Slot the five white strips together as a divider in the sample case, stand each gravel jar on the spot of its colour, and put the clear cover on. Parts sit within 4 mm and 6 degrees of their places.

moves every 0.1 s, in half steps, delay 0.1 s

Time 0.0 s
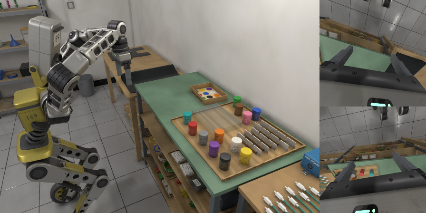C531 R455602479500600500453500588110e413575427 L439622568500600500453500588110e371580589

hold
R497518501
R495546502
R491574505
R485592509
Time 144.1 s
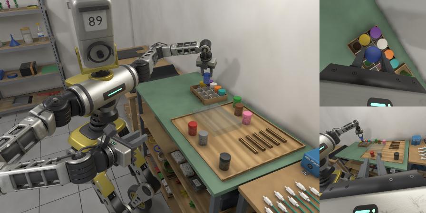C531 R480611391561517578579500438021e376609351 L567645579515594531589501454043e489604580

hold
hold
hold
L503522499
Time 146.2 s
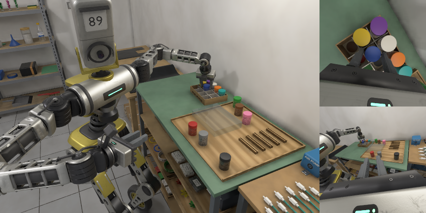C531 R481611391561517578579500438021e376609351 L567664579515594531589500454052e489604580

L495444438497500503500e515500496
L493460404495500502500e526506492
L492480384494500504500e542506486
L492492373494500504500
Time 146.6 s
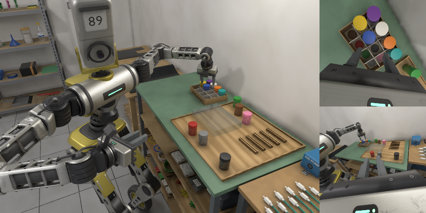C531 R481611391561517578579500438021e376608351 L566652564514595528589500454061e492604579

L492498369492500503500
L491498371491500505500
L490498370493500506500
L490498370493500506500
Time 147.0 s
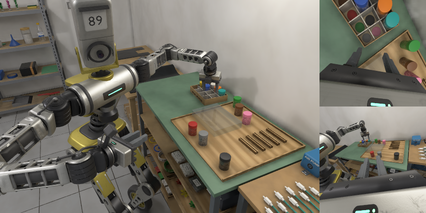C531 R481611391561517578579500438021e376608351 L564651535511597523589500454061e504604574

L491496371492500503500
L491496371492500503500
L491498371491500505500
L491498371491498505500
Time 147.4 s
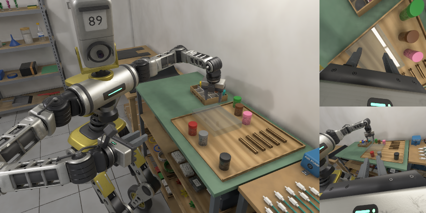C531 R481611391561517578579500438021e375608351 L562651507509598518589500454061e521603562

Re498500499 L491496371492500503500e564490413
L491496371492500503500
L491494371492500503500
L490498370491500505500
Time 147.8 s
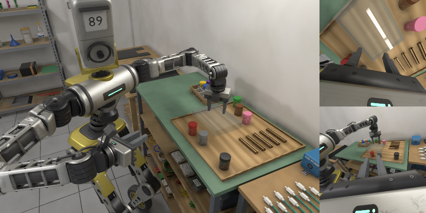C531 R481611391561517578579500438021e375608351 L561650478506599513589500454061e536601543

L490498370491500505500
L491496371492500503500
L492496369492500503500
L492496369492500503500
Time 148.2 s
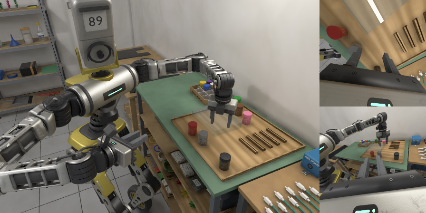C531 R481611391561517578579500438021e375608351 L559649449503600507589501455061e544601519

L491496371492502503500
L492502379492502503500
L493514396493500501500
L495524429493500501500
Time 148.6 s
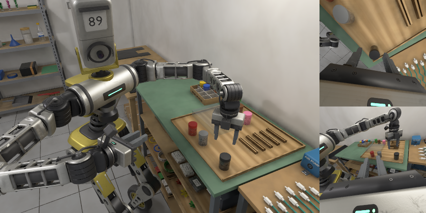C531 R481611391561517578579500438021e375608351 L557649422500600502589501454061e544601494

L499530469496500500500
L504524495
L504512502
hold
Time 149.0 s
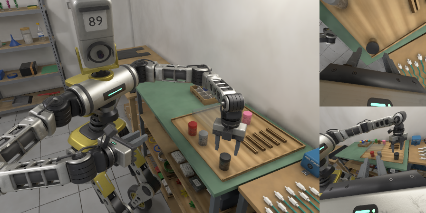C531 R481611391561517578579500438021e375608351 L557654415500600500589500454061e542604486

hold
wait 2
L499524502e502500501
L498546504e501514507
L500550504
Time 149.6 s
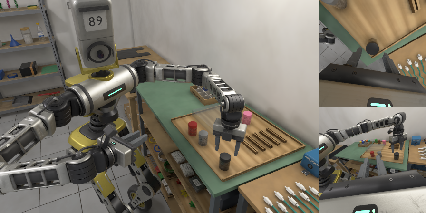C531 R481611391561517578579500438021e375608351 L557656416500600500589500454061e542604486

L500540500
L500522500
hold
hold
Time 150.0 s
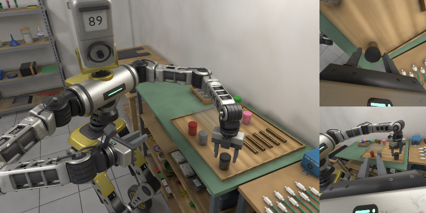C531 R481611391561517578579500438021e375608351 L557665416500600500589500454061e542608487

L500500500500500500477
hold
hold
hold
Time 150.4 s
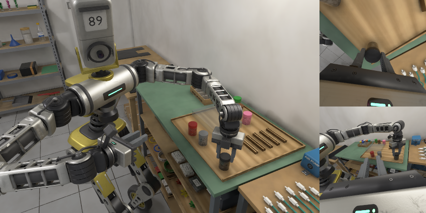C531 R481611391561517578579500438021e375608351 L557665416500600500589500454043e542608487

hold
L500500500500500500495
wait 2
L500470500
L500438500
L501414503500502500500
L502408514500504500500
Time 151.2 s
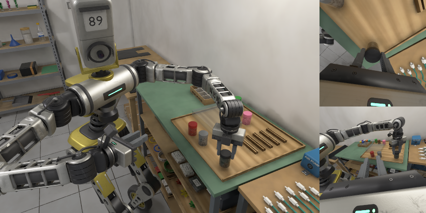C531 R481611391561517578579500438021e375608351 L557661416500600500589500454043e542605487

L506424553500516500500
L509452595500528500500
L514476619500534500500
L512492627502538501500
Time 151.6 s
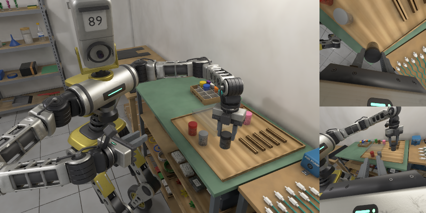C531 R481611391561517578579500439021e375608351 L558643427500600500583500444043e544598498

L511500629502540501500
L512502631502540501500
L512502631500538500500
L511502629500538500500
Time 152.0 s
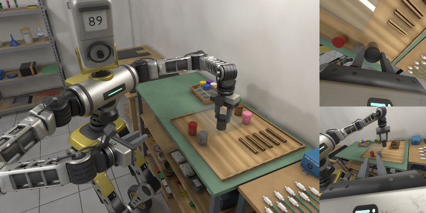C531 R481611391561517578579500439021e375608351 L561642455500600500563500423043e543600524

L512500627502538501500
L514500628502538501500
L514500628500538500500
L512498627500540500500
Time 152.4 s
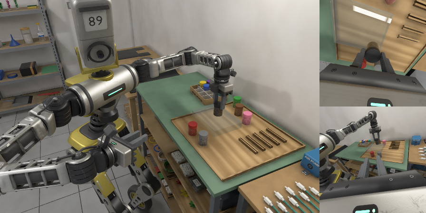C531 R481611391561517578579500439021e375608351 L563642480500600500542500409043e533602548

L512498627502540501500
L512500627502538501500
L514500628500538500500
L514498628500540500500
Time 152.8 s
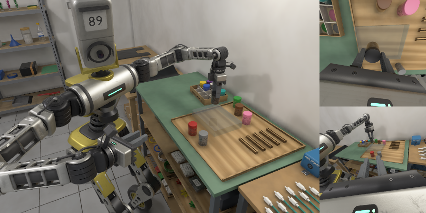C531 R481611391561517578579500438021e375608351 L566642511499600500511500401043e519602564

L512500627502540501500e447508539
L511500629503540499500e450508532
L514500628501538498500e457506526
L513500625500538500500e467502518
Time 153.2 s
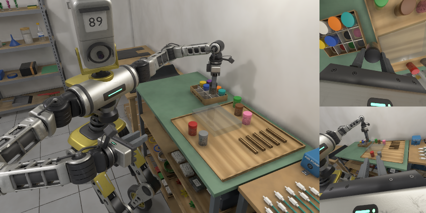C531 R481611391561517578579500438021e375609351 L568642540499600500481500402043e506604573

L512506613500536500500e476502513
L509512595503530499500e485500509
L505520555503518499500e491500505
L502524519e494500504
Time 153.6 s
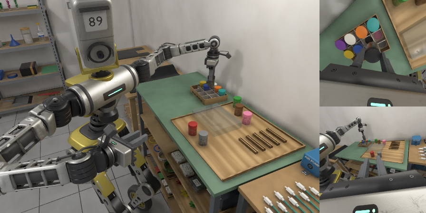C531 R481611391561517578579500438021e375608351 L570643564499600500457500410043e501604576

L502516501500502500500e499500502
Le499500502
L501500498
hold
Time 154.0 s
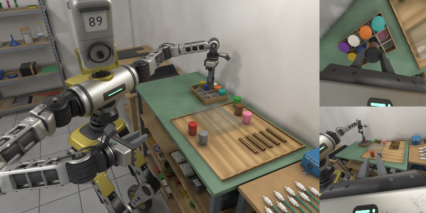C531 R481611391561517578579500438021e375609351 L570647567500600500454500411043e500604576

hold
L502520496
L503542495
L502552496
L501552498
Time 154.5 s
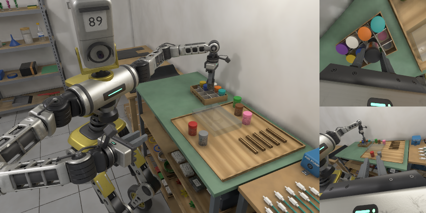C531 R481611391561517578579500438021e375608351 L571651566499600500454500411043e500604576

Re502500501 L500550500e497508501
L500544500
L500532500
L500522500
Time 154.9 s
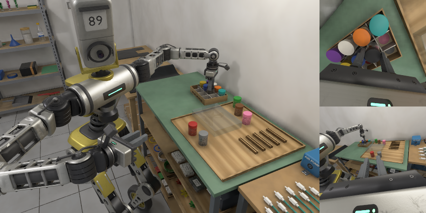C531 R481611391561517578579500439021e376608351 L571662566500600500454500411043e500605576

L500510500
hold
hold
L500500500500500500510
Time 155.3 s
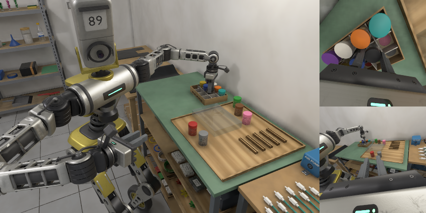C531 R481611391561517578579500438021e376609351 L571665566500600500454500411043e500605576

L500500500500500500509
hold
hold
L500484500
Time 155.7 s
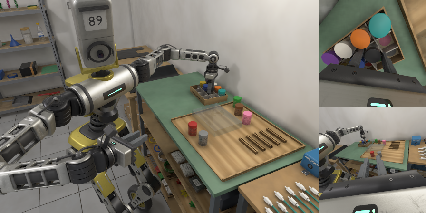C531 R481611391561517578579500438021e376609351 L571665566500600500454500411052e500605576

L500456500
L510440478500500500509
L527446437
L543462403
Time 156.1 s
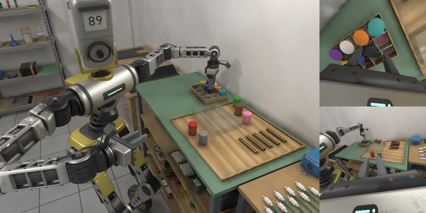C531 R480611391561517578579500438021e376609351 L573656563500600500454500411061e501604576

L549480384
L552488378
L553492377
L554492377
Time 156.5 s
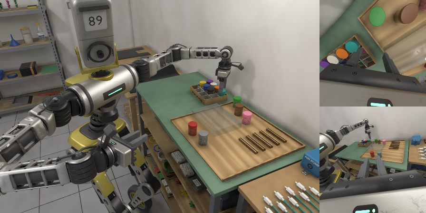C531 R481611391561517578579500438021e376609351 L584651537500600500454500411061e515603567

L554492377
Re498500499 L553490377e570490411
L553490377e563488401
L551496385e554492397
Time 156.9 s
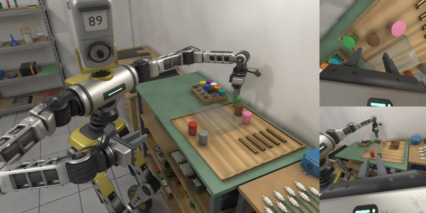C531 R481611391561517578579500438021e375608351 L595649510499600500454500411061e532602549

L543510397e541498402
L531520428e525500428
L513528466
L504524495
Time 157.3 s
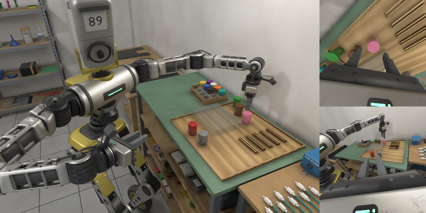C531 R481611391561517578579500438021e375609351 L603651492499600501454500411061e542601529

L501514503
hold
hold
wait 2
L498522499
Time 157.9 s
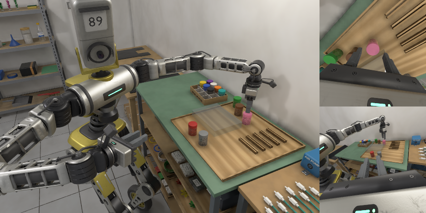C531 R481611391561517578579500438021e376609351 L604655491500600500454500411061e542602528

L496544498
L497550501
L500538500
L500520500
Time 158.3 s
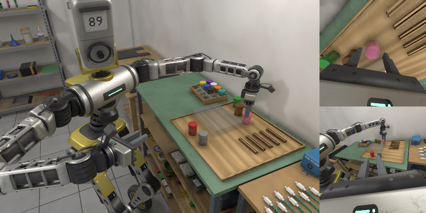C531 R481611391561517578579500438021e376609351 L603662491500600500454500411061e542605529

hold
L500500500
L500500500498500499477
hold
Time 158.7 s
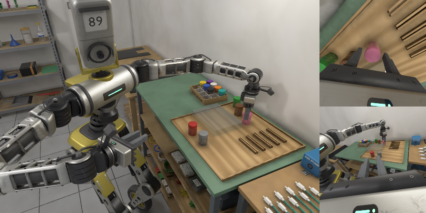C531 R481611391561517578579500438021e376609351 L603665491500600500454500411061e542606529

hold
hold
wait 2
L500470500
L500438500
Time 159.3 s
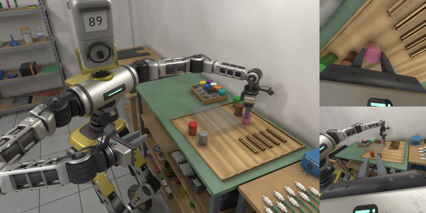C531 R481611391561517578579500438021e376609351 L603665491500600499454500411043e542606529

L498410504
L492404516
L477424555
L459456593
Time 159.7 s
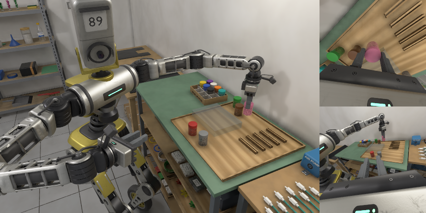C531 R481611391561517578579500438021e376609351 L603648493500600499454500411043e541600530

L449482615
L446494618
L443500619
L445500620
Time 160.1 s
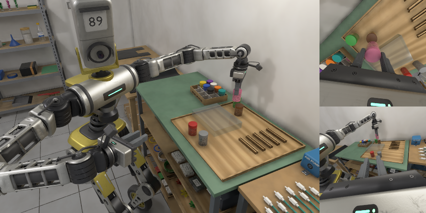C531 R481611391561517578579500439021e376609351 L593642516501600499454500411043e531601551

L447500621
L446500618
L450504609
L458510591
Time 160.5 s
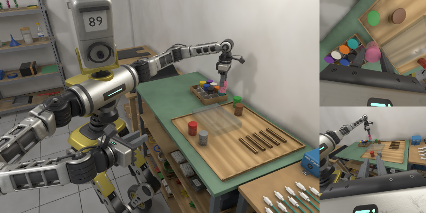C531 R481611391561517578579500439021e376609351 L580642542500600499454499411043e514604568

L476520553
L492526518
L499520502
hold
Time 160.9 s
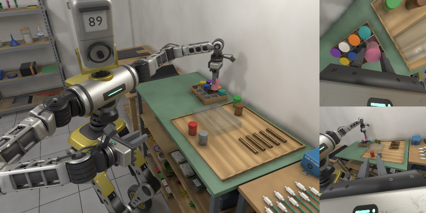C531 R481611391561517578579500438021e376609351 L574646555500600499454499411043e506605573

hold
hold
hold
L501520498
Re499500502 L501542498e497508503
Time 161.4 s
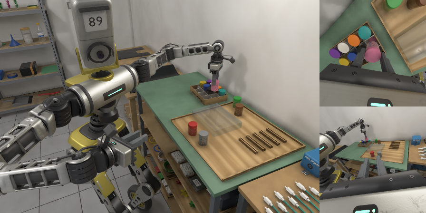C531 R481611391561517578579500438021e376609351 L574647555500600499454500411043e505604574

L500554500
L500552500
L499548502
L500542500
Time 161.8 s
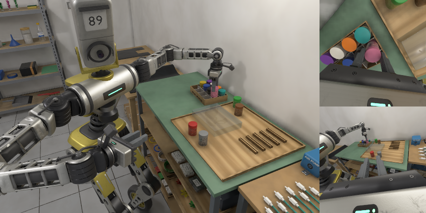C531 R481611391561517578579500438021e376609351 L574657554500600500454500411043e505605574

L500532500
L500522500
L500510500
L500502500
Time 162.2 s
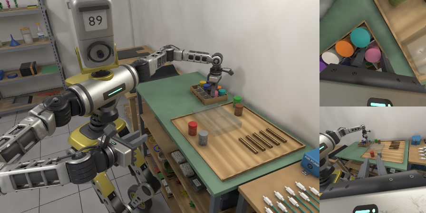C531 R481611391561517578579500438021e376609351 L574665555500600499454499411043e505605574

hold
hold
L500502500500500500510
L500502500500500500509
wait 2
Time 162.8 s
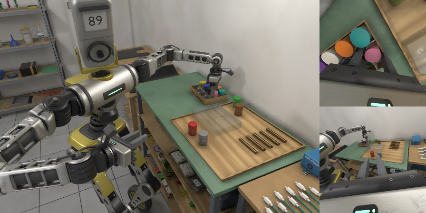C531 R481611391561517578579500438021e376609351 L574665555500600499454499411052e505605574

L500484500
L500456500
L511440481500500500509
L531442446
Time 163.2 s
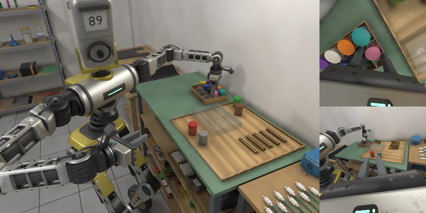C531 R481611391561517578579500438021e376609351 L574661555500600499454499411052e504605574

L551456413
L561474396
L564484391
L565486389
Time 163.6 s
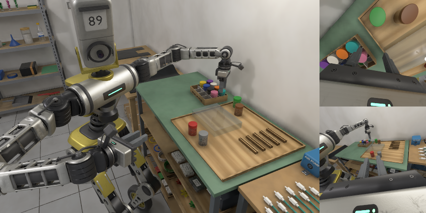C531 R481611391561517578579500438021e376609351 L584651538500600499454499411061e517603565

L561494396e571488414
L553506408e556488422
L537516438501500498500
L517528473
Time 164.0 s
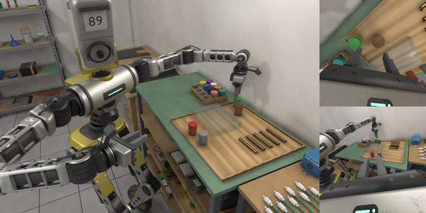C531 R481611391561517578579500438021e376609351 L597650516500600500454500411061e533601548

L504524495
L499512502
hold
hold
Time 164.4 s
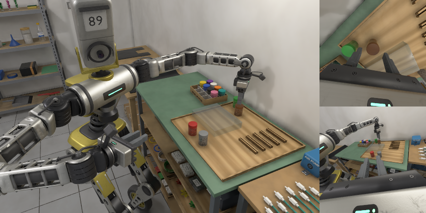C531 R481611391561517578579500438021e376609351 L600654512500600500454500411061e535602545

hold
hold
L498524499
L498546499
L500550500
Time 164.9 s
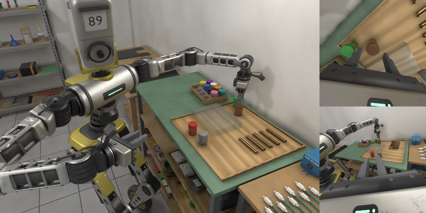C531 R480611391561517578579500438021e376609351 L599656512500600500454500411061e535602545

L500538500
L500522500
hold
hold
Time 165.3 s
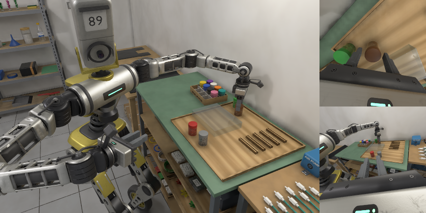C531 R481611391561517578579500438021e376609351 L599665512500600500454500411061e535604545

L498498499500500500477
hold
L500500500
hold
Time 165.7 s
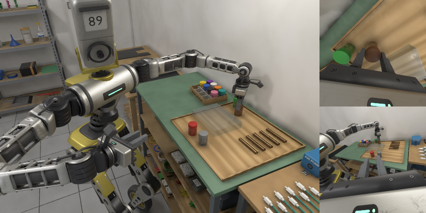C531 R481611391561517578579500438021e376609351 L599665512500600500454500411043e535604545

hold
hold
L500472500
L500442500
L499418502
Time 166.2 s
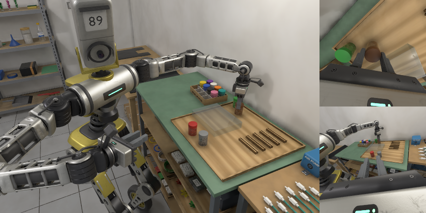C531 R481611391561517578579500438021e376609351 L599661512500600500454500411043e535604545

L496410509
L475424539
L454446571
L440472596
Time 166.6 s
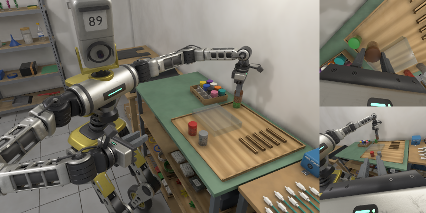C531 R481611390561517578579500438021e376609351 L597645516500600500454500411043e533600548

L435490602
L433500603
L433500603
L432500605e423522553
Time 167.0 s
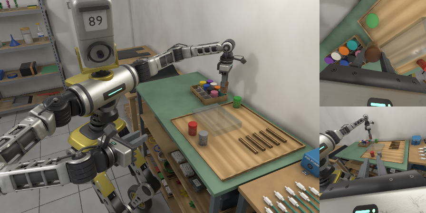C531 R481611391561517578579500439021e376609351 L581642540500600500454500411043e518603565

L434500604e424526546
L435500602e422514541
L433500603e419488537
Re500500500 L432500605e412466532
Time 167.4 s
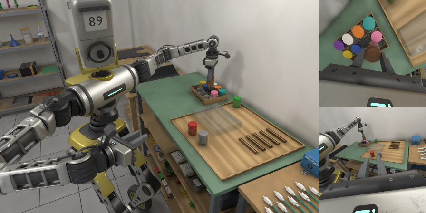C531 R481611391561517578579500439021e376609351 L566642563500600500454500411043e500607576

L435500602e417450523
L443504590e432458515
L453510573
L474520543
